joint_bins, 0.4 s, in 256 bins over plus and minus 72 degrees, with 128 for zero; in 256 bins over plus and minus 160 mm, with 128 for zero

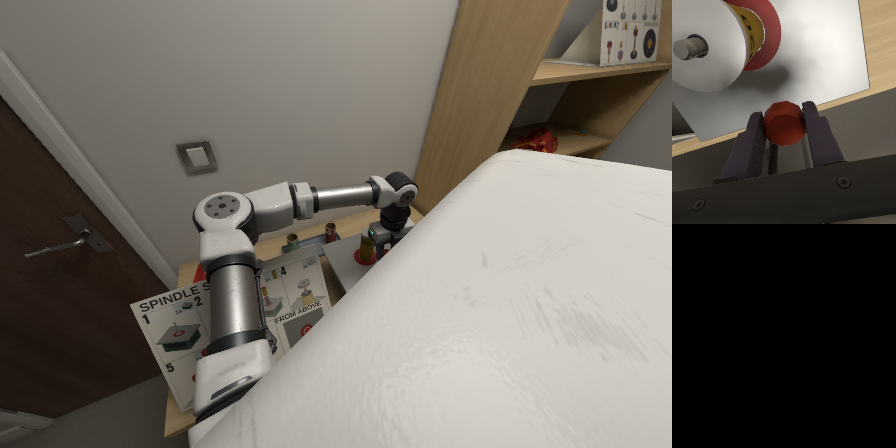R joints 20 101 93 100 80 85 -90, 414 -486 204, -1 -1 -100, -49 -87 1, 34. Torso joints 685. Base. Camera 227 -62 705, 51 -56 -66, -74 -67 0

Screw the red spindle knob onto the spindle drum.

127 137 123 121 119 134 106 0 128 128 128 128
